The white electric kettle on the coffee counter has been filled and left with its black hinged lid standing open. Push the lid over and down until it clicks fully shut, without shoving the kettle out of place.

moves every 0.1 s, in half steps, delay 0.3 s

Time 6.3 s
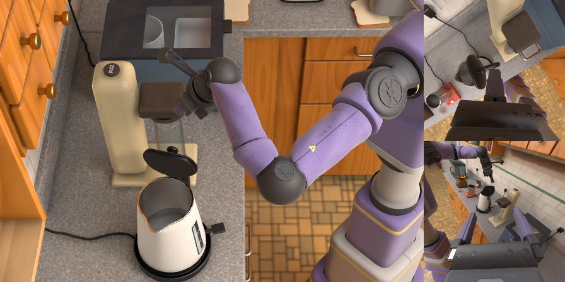C553 R549748561435507424427465559068e617772564 L471779475454586524562512577000e519750413

L504510499494490491500
L504502499
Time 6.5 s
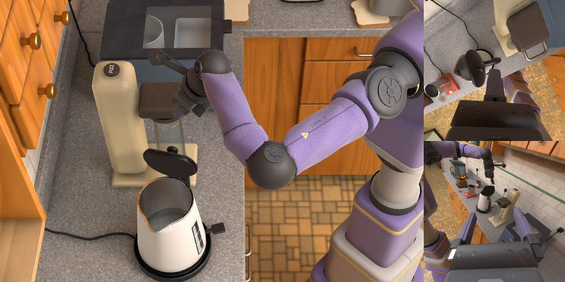C553 R549749561435507424427465559068e617772564 L470782476460591514557512582000e515745417

hold
hold
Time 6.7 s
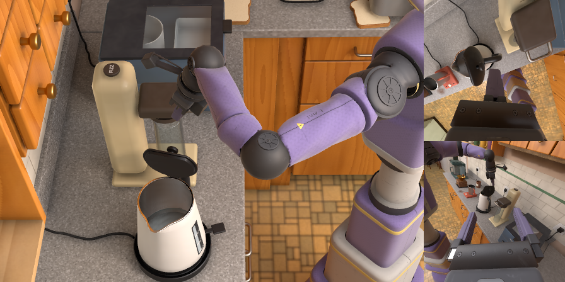C553 R549749561435507424427465559068e617773564 L470784476465593509553512584000e513742420

hold
hold
